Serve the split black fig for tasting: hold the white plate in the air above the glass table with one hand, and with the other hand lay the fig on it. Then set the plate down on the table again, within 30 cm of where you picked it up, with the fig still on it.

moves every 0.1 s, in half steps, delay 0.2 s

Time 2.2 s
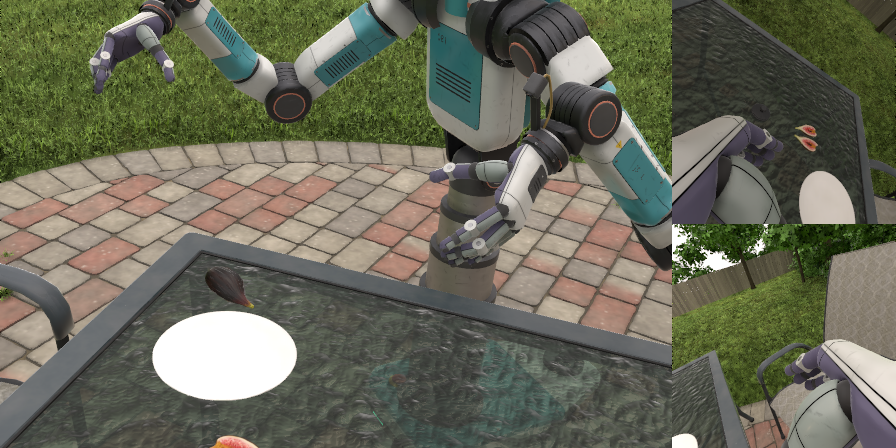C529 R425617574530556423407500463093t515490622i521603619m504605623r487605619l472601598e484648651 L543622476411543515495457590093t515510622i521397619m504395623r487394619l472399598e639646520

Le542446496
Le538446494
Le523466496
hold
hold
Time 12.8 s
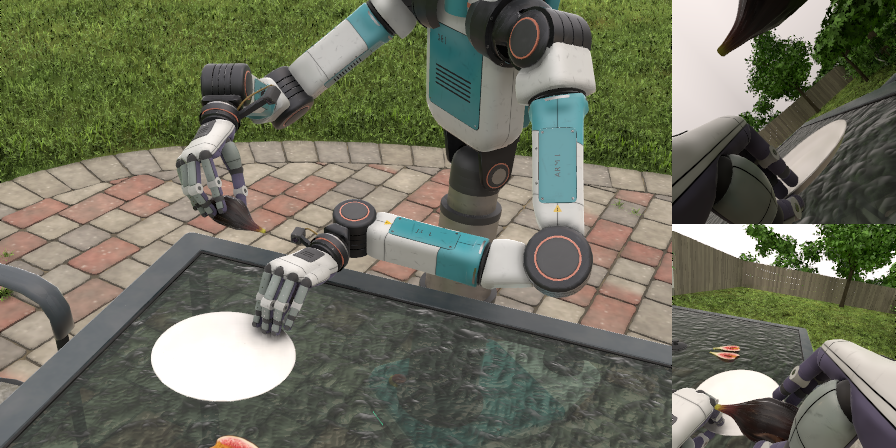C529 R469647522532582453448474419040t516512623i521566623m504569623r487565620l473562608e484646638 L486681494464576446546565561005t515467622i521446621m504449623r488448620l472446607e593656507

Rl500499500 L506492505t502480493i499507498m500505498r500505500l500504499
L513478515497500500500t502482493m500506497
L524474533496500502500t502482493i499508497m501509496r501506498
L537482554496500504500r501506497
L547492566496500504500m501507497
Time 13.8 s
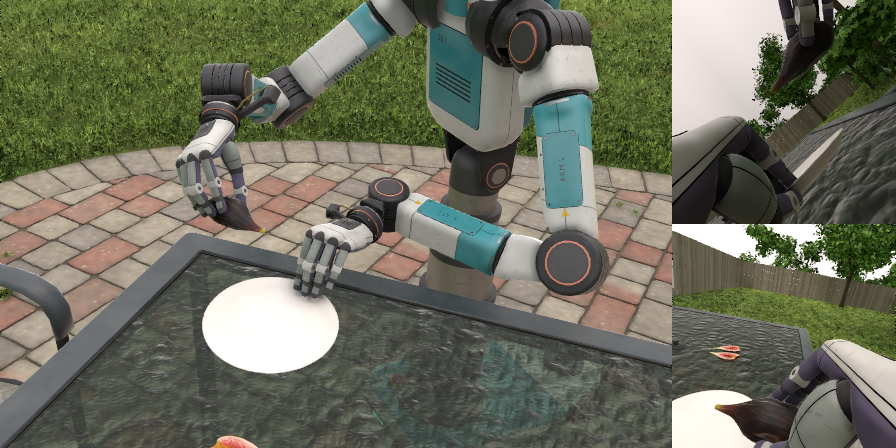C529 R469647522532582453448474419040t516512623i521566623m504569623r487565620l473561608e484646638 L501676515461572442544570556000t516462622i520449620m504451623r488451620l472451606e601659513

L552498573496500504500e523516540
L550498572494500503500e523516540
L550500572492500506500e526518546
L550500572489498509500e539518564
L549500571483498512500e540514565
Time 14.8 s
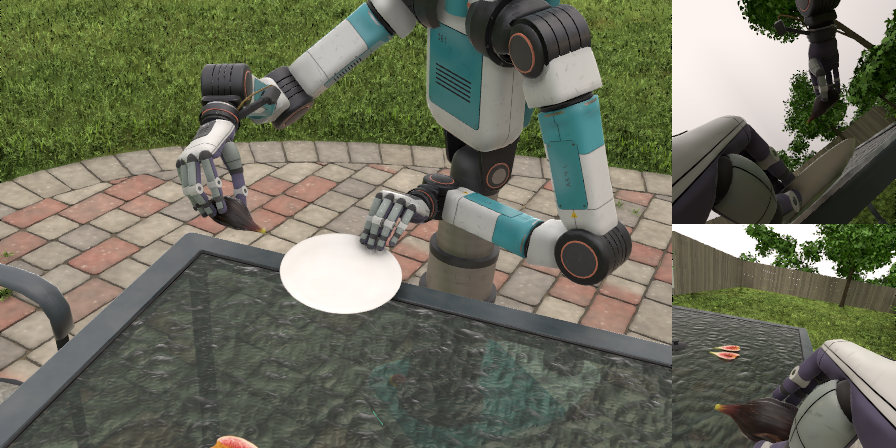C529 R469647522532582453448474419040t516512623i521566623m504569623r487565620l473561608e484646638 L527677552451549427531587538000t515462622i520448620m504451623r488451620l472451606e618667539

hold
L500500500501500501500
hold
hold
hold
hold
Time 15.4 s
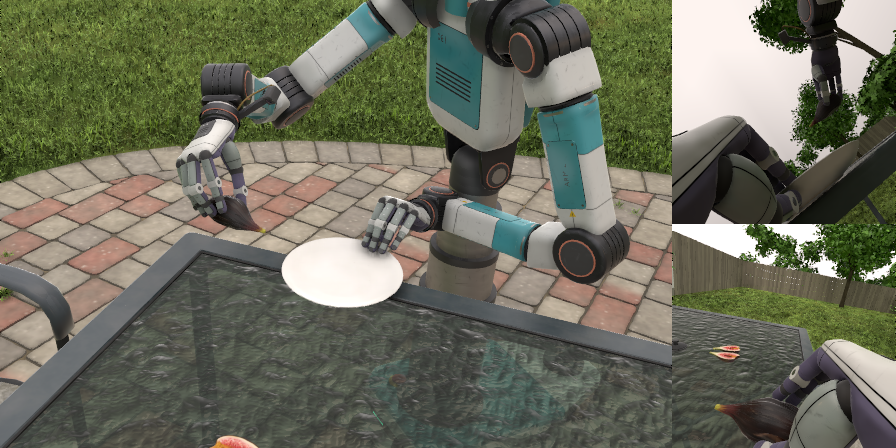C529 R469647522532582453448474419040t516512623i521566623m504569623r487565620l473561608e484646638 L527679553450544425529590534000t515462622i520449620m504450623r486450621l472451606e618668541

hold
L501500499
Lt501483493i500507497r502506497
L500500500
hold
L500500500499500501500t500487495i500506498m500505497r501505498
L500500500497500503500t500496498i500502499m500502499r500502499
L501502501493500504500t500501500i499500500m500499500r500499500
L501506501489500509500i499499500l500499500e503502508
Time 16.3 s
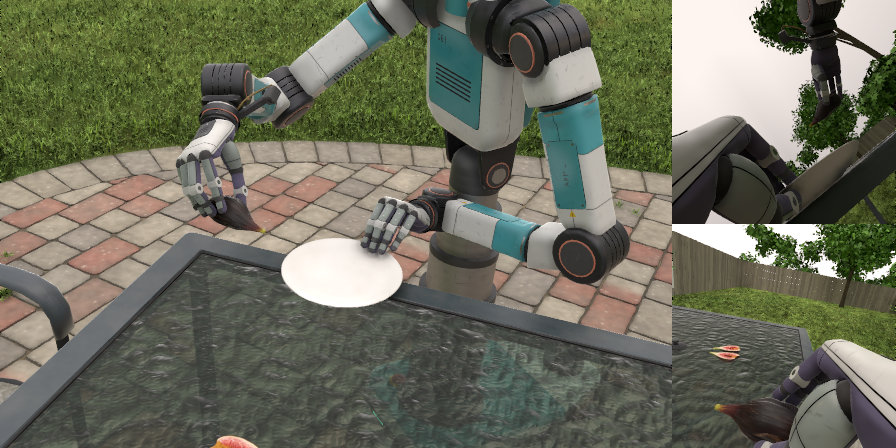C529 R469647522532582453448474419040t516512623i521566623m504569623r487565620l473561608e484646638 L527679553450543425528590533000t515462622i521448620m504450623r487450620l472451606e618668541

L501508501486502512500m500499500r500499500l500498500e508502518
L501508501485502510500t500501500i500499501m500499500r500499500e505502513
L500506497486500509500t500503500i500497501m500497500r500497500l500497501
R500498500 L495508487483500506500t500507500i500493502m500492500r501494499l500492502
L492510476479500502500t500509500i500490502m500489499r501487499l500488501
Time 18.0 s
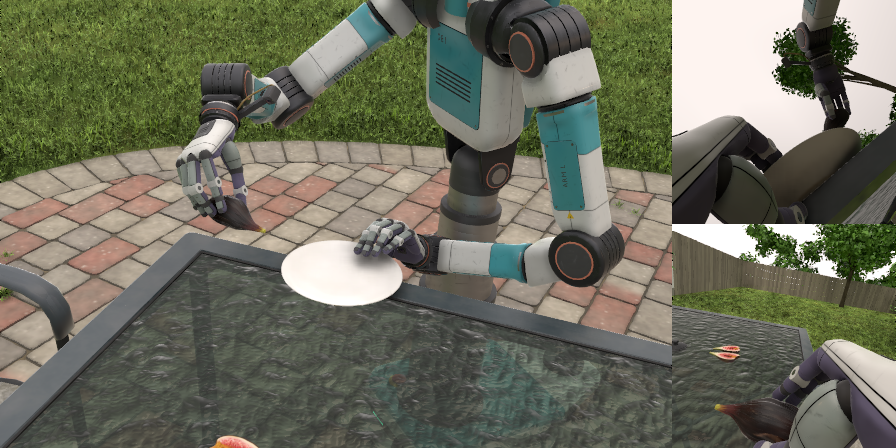C529 R469647522532582453448474419040t516512623i521566623m504569623r487565620l473561608e484646638 L525683547445515418521598503027t515474622i521432623m504432623r488431620l473430608e615668538

Lt500496500i500506499m500506500r500506500l500505500
Lt500496500m500506500r500506500l500505500
Lt500496500m500506500r500506500l500505500
Lt500496500i500502500m500506500r500506500l500506500
Lt500501500i500504499m500505500r500505500l500506499
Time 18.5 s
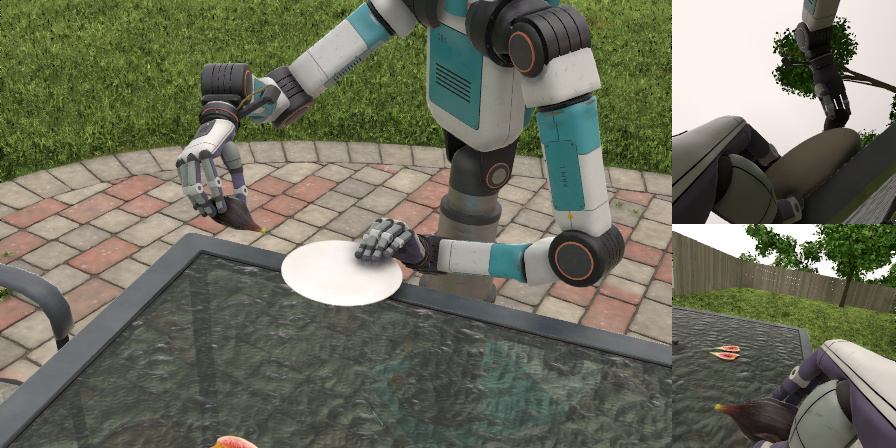C529 R469647522532582453448474419040t516512623i521566623m504569623r487565620l473561608e484646638 L525683547445515418521598503009t515466622i521441622m504442623r488442620l472437608e615668538

Lt500501500l500506499
Li501504499
Li501503499l500501500
R511500500500498500500 L500498500t501491498i500502500m500503499r500502500l500501500
R531500499500494500500 L500494500t503475488i499510496m501507496r500504500l500504499
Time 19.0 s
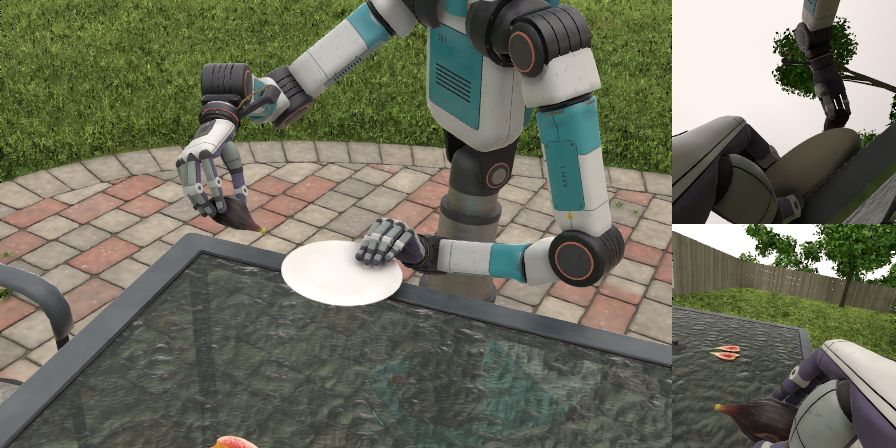C529 R469647522532582453448474419040t516512623i521566623m504569623r487565620l473561608e484646638 L525683547445515418521598503003t515465622i521446621m504448623r488448620l472446607e615668538

R554502498500490500500 L500484500t506462478i498518492m501511494
R573502498500486500500 L501468501t506460473i498522489m501512493l501504499
R586504499500484500500 L498456493t506460473m501512494r501508496l501502499
R592506498501482499500e511512497 L494450480l501502499
R590504497501482499500e511510494 L490450469
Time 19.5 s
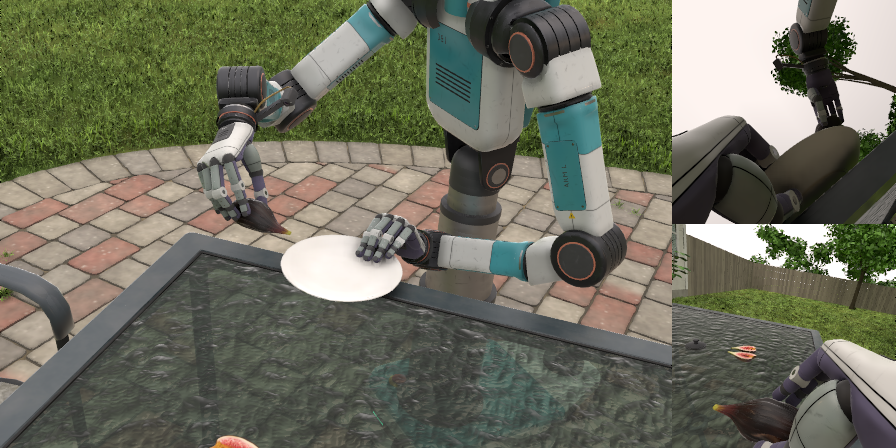C529 R480648521535582455454474415040t516512623i521566623m504569623r487565620l473561608e486648638 L525680547445515418522598503000t516461621i521448620m505452622r487451620l472449606e616667537

R586502496500482500500e515512490 L490452464i498521489r502504498
R576504497500486500500e515512490 L489458465
R559504498500490500500 L489464471
R537500499500492500500 L492476482
R516498501 L498488493
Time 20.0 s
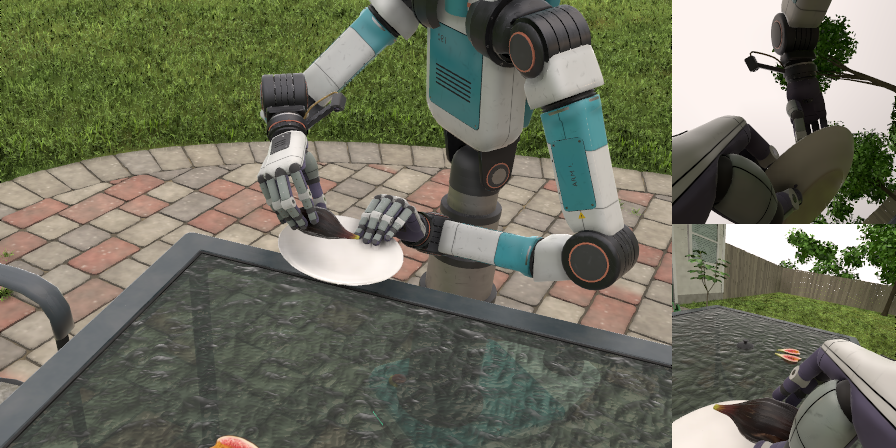C529 R504649521542582462467474409040t516512623i521566623m504569623r487565620l473561608e490652636 L522667539445516418522597504000t516461621i521449620m503453622r488453619l473451605e618664530

hold
hold
hold
Lt504460473
R500498500
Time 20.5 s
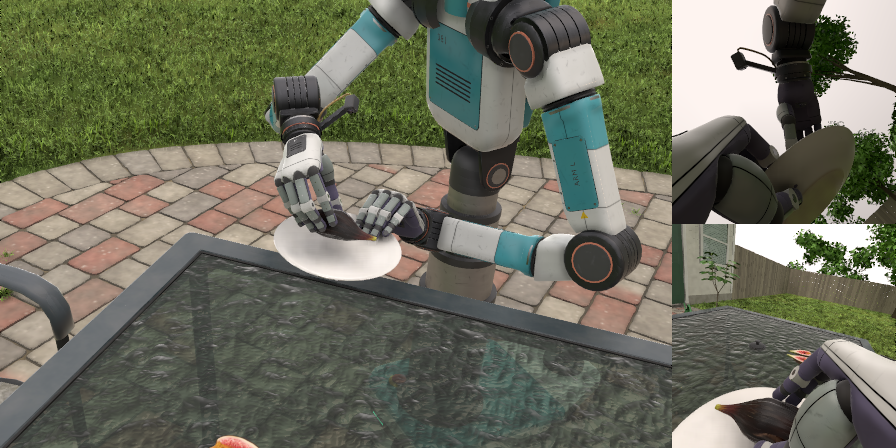C529 R509650521543582463470474408040t516512623i521566623m504569623r487565620l473561608e491652635 L521664536445515418522598503000t516461621i521449620m503453622r488453619l473451605e618663528

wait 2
R503520500 L501496501494500495500
R504540498 L501496501494500489500
R504540498 L501496501496500493500
R503526500
R501514501
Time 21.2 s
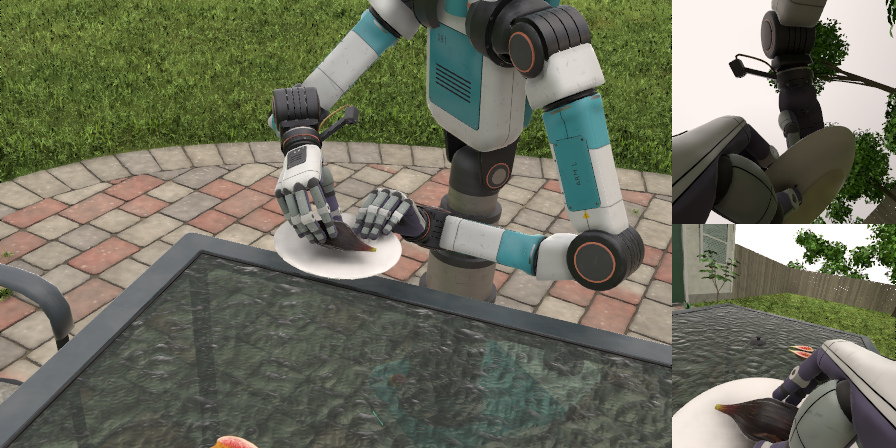C529 R509655521543582463470475408040t516512623i521566623m504569623r487565620l473561608e492654636 L521664536446516418527596501000t516461621i521449620m503453622r488453619l473451605e619662527

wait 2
Rl500501500
Rt499512498i500498500m500500499r500502500l499506500
Rt499506499i500508500m500508500r500510500l498515500
Rt499502499i500514500m500512500r500515499l500516499
Rt499500499i499513499m501510499r500514499l501514499 Lt503460474r501503498
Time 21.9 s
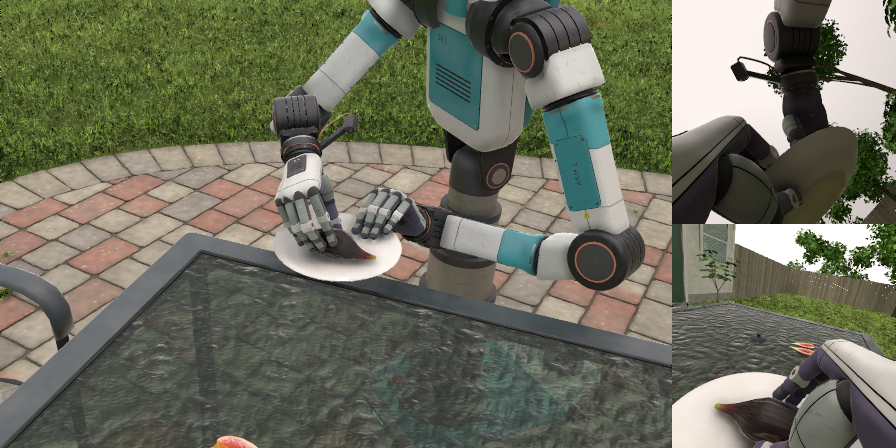C529 R509658521543582463470474408041t516512623i521566623m504569623r487566620l472562608e493655637 L522664537446517418527596501000t516462621i521449620m503453622r488453619l473451605e619662527

Rm501506500r500508499l501510498
Ri500503499m500502500
hold
R499494501
R495474506
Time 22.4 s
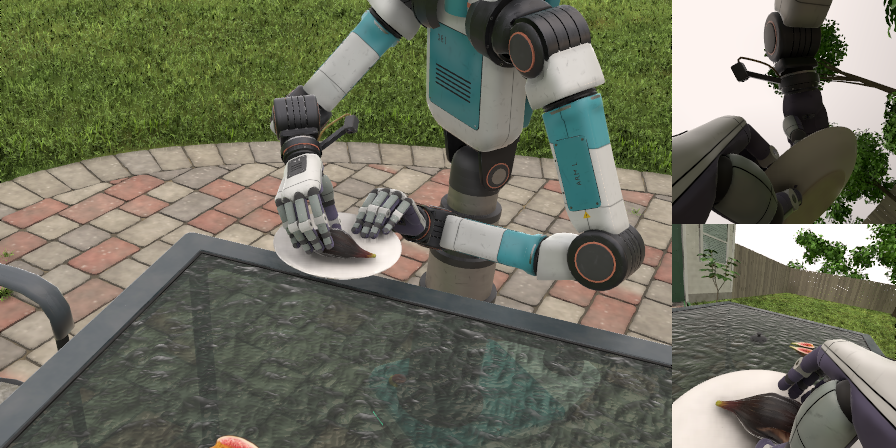C529 R509658521543582463470475408053t515514622i521582623m504582623r487582619l472583606e493655637 L521664537446516418527596501000t516462621i521449620m503453622r488453619l473451605e619662527

R488452513
R480442530500504500500
R472442550500508500500 L501500501
R466460572500512500500 L505510510t503460474r500503499
R462478588500514500500 L506522520496500502500
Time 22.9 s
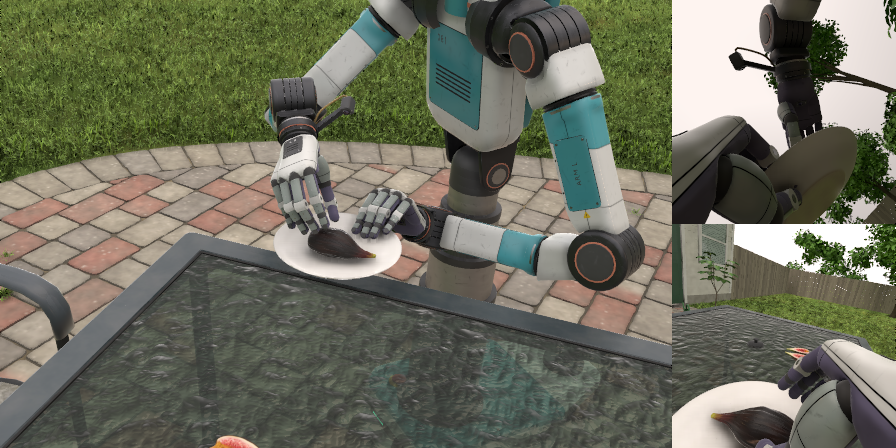C529 R506649524543582463469474408053t515514622i521582623m504582623r487582619l472584606e490652638 L521664536446516418527596501000t516462621i521449620m503453622r488453619l473451605e619662527

R464486595500516500500 L509534528
R464488595500518500500 L512542531496500504500
R463488592500516500500 L512544531
R465488585500514500500 L509542528497500503500
R471492569501512499500 L506538517
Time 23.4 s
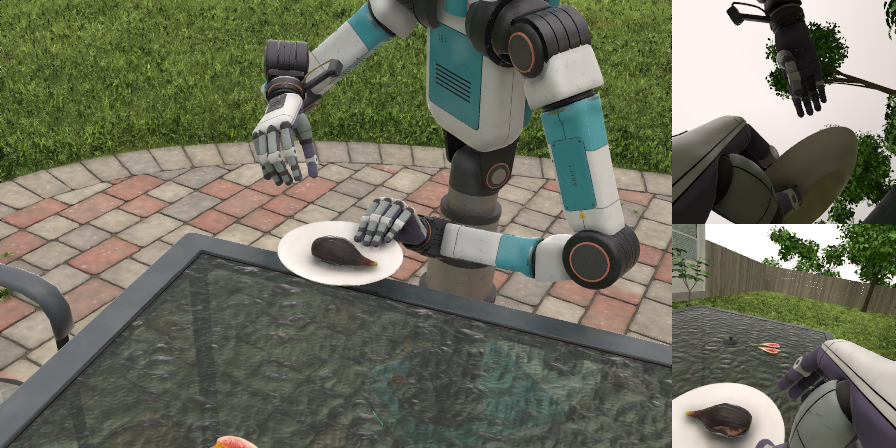C529 R496642547537582457456474414053t515514622i521582623m504582623r487582619l472584606e488651661 L523672542446514417526597499000t516462621i521449620m503453622r488452619l473450606e618665532

R480494550501510499500 L503532506
R490496526 L500524500
L500518500
hold
Lt502460474l501501500
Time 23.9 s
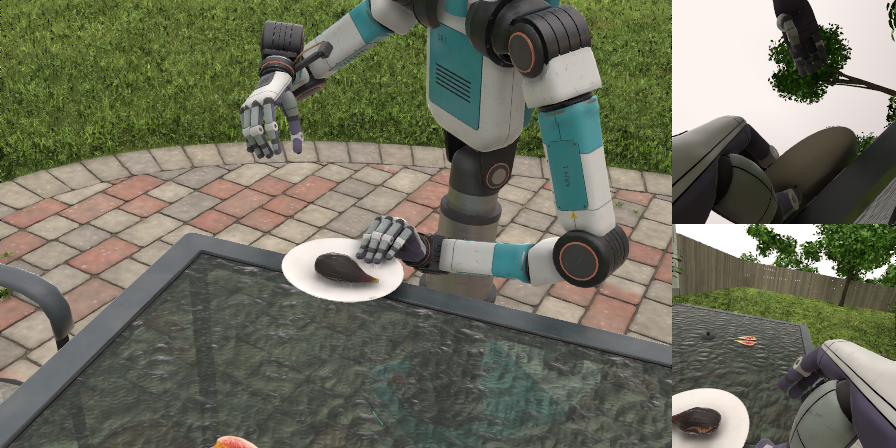C529 R489640563533582453448474419053t515514622i521582623m504582623r487582619l472584606e490647678 L525682546445513417525597498000t516462621i521449620m503453622r488452619l473450606e616667537

hold
hold
L500500500t500478490i499511496m502506497r500502499
Lt501500500i500501500m500501500r500500499l499499500
Lt500501500i499500500m500499500r500499500
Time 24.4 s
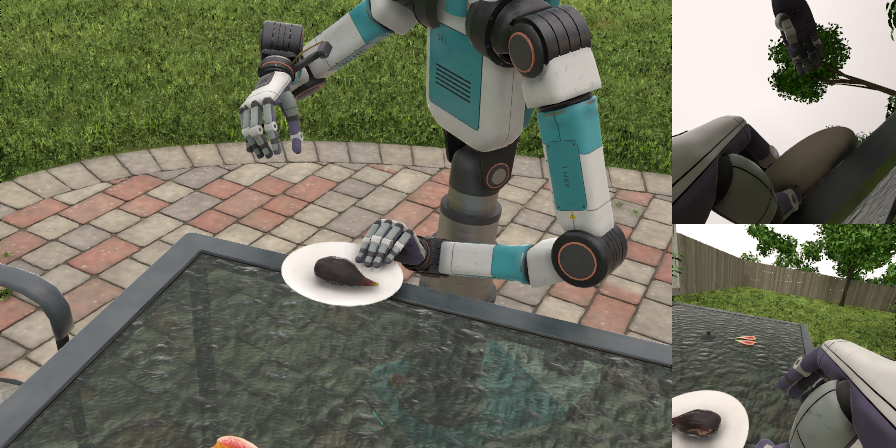C529 R489640563533582453448475419053t515514622i521582623m504582623r487582619l472584606e490647678 L525683546445513417525597499000t515462621i521449620m503453622r488452619l473450606e616667537

Li499500500r500499500l500499500
Lt499499499i499500500m499498500r500498500l500499500
Lt499500499i501500500r500498500l500498500
Lt499503499i501496501m499495500r500495500l499495501
Lt499506500i501491502m500489500r500491500l500489502
Lt499509500i500486501m501486500r500488500l500486502
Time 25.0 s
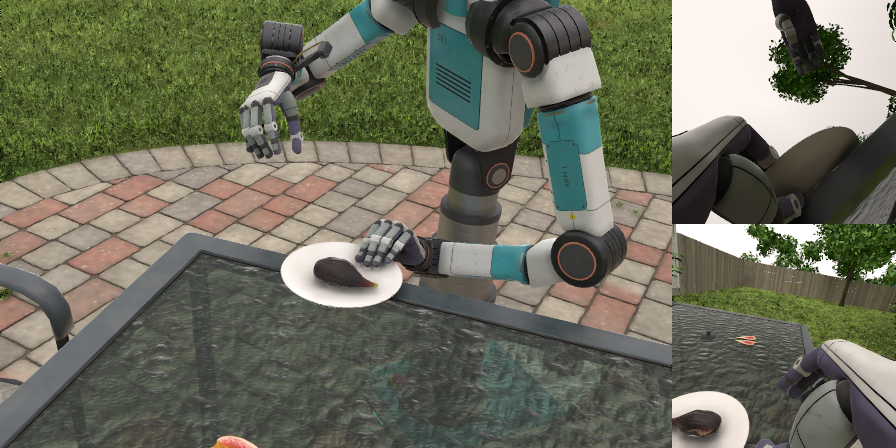C529 R489640563533582453448475419053t515514622i521582623m504582623r487582619l472584606e490647678 L525683546445513417525597498002t516465622i521446621m503450622r488450619l472449606e616667537

Lt500506500i499489501m501487500r500487500l500489501
Lt500502500i499496500l500492500
Lm501497500
Le488500486
Le472498468
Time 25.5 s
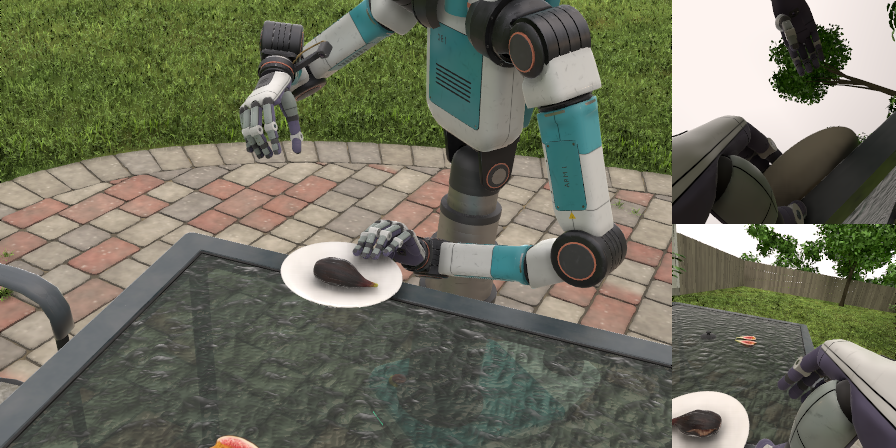C529 R489640563533582453448475419053t515514622i521582623m504582623r487582619l472584606e490647678 L525683546445512417525597498026t515473621i521432623m503434622r487434619l472433608e616667537

L500498500t500499500e462496462
Le459496462
Le456496465
Le455494466
L500496508507498501500
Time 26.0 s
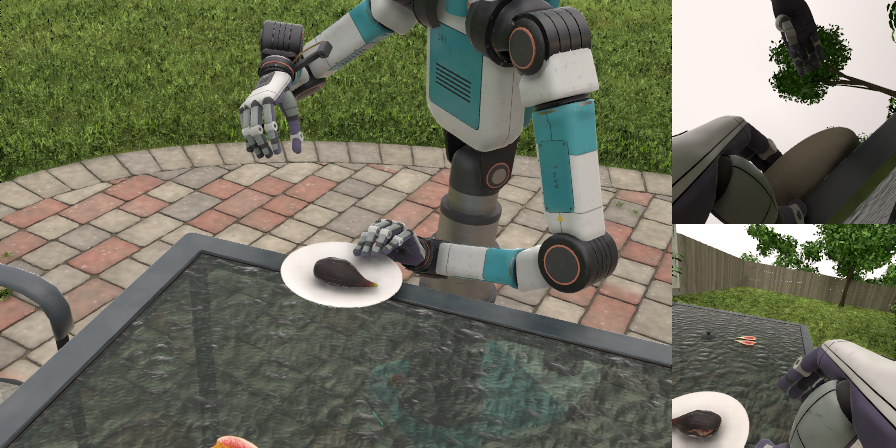C529 R489640563533582453448475419053t515514622i521582623m504582623r487582619l472584606e490647678 L525683546445512417525597498024t515472622i521433623m504433622r487433619l472431608e608667530

L499490527519498504500
L501484542527496506500e514518549
L500482547531494507500e519520559
L500478541533496503500
L500472530534498496500e515506533
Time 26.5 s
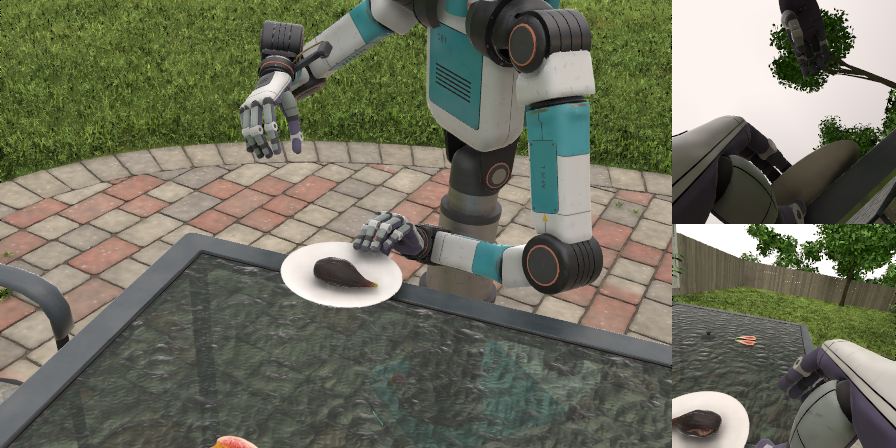C529 R489640563533582453448475419053t515514622i521582623m504582623r487582619l472584606e490647678 L525682551446521418522597510024t515472622i521433623m504433622r487433619l472431608e604668531

L496472510531498490500e528500526
L491478483524498489500e533496514
L486488465517500488500e533494503
L484496458514500491500e530492498
L484500455512500493500e522492491
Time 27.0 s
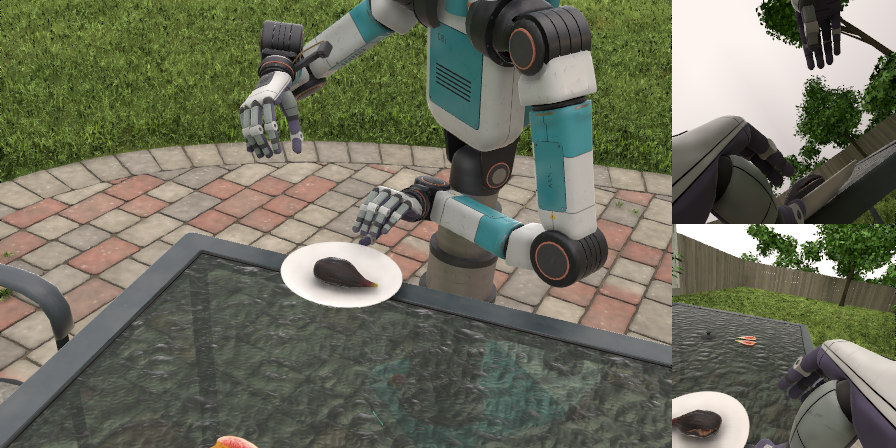C529 R489640563533582453448474419053t515514622i521582623m504582623r487582619l472584606e490647678 L524676556451546426525589539024t515472622i521433623m504433622r487433619l472431608e610670540

L484502455511500491500
L483502454510500493500t500499500
L483500454511500494500
L484500455512500493500t500498500
L486502457511500491500
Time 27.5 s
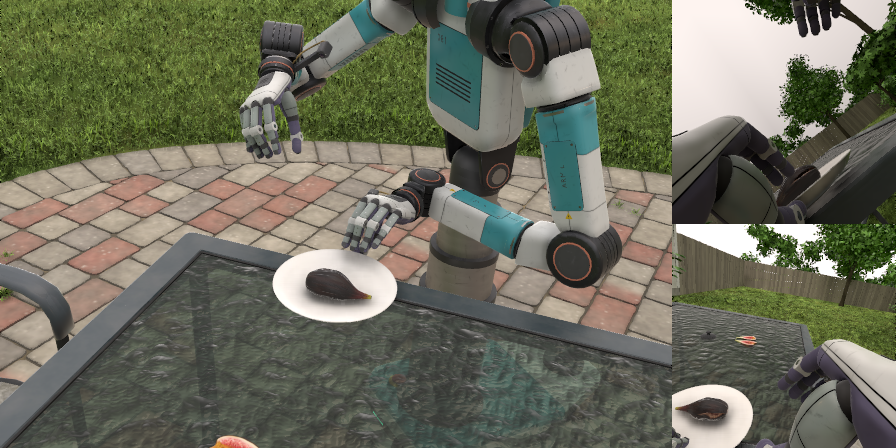C529 R489640563533582453448475419053t515514622i521582623m504582623r487582619l472584606e490647678 L519677544455559433533581549025t515473622i521433623m504433622r487433619l472430608e614668537

L492496476508500494500t500497500
L502486507
L508468521499500501500t500496499
L509450514494500503500
L506438503494500503500t500500499e493500496
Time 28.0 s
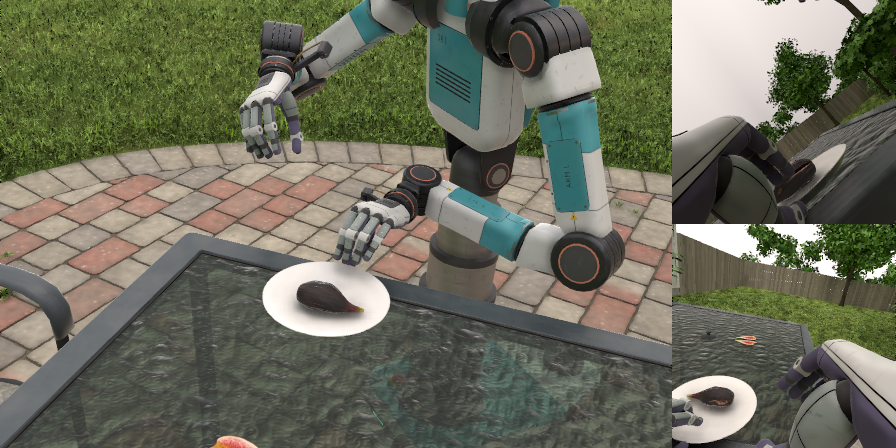C529 R489640563533582453448475419053t515514622i521582623m504582623r487582619l472584606e490647678 L517676537459567439537574556025t515473622i521433623m504433622r487433619l472430608e614667533

L503434497494500503500t500501500e488500492
L500440494494500503500e490500493
L500454494496500504500e491502495
L501470496497500503500
Lt500501500
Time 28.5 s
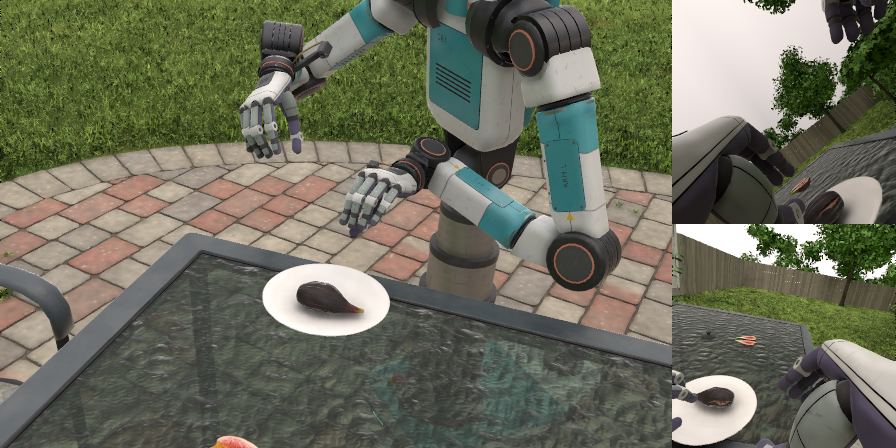C529 R489640563533582453448475419053t515514622i521582623m504582623r487582619l472584606e490647678 L518660538457563436535578552023t515471622i521433623m504433622r487433619l472430608e612667533

L500496500
hold
hold
hold
hold
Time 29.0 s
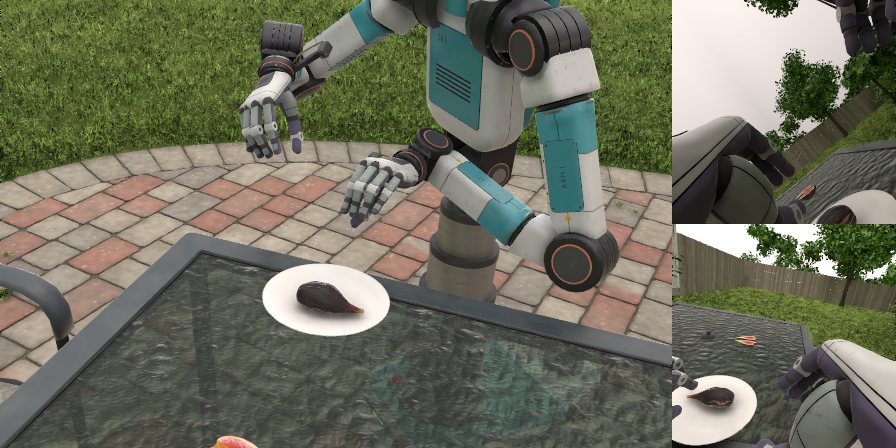C529 R489640563533582453448475419053t515514622i521582623m504582623r487582619l472584606e490647678 L518656537456562435534579551024t515472622i521433623m504433622r487433619l472430608e611667532

hold
hold
hold
hold
hold
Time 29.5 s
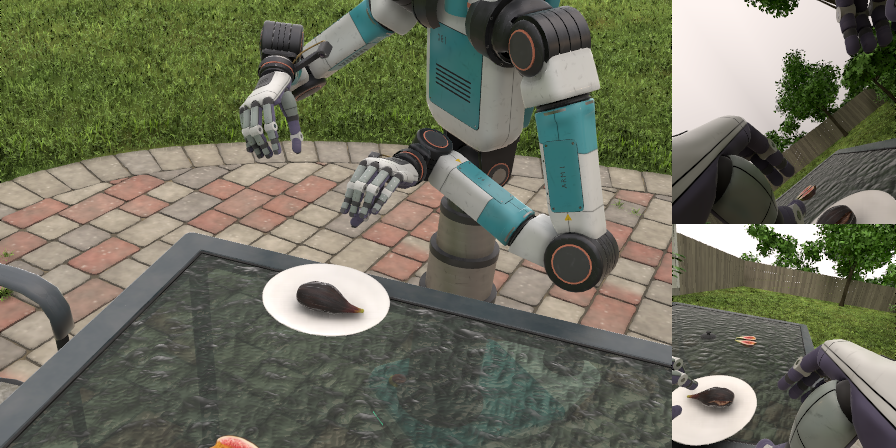C529 R489640563533582453448475419053t515514622i521582623m504582623r487582619l472584606e490647678 L518656537456562435534579551024t515472622i521433623m504433622r487433619l472430608e611667532

done
